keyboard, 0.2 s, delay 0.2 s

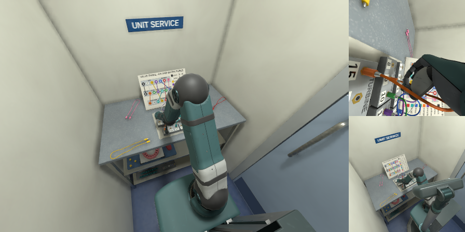R -82 658 604, 26 74 61, -90 -4 43, 0, tips 18 39 107, 19 51 108, 6 43 73. Base. Head -19 47. Camera 740, 0 73 68, 100 0 0

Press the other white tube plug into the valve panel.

> z4 thumb 0 -10 2 index -1 13 1 middle 0 0 1
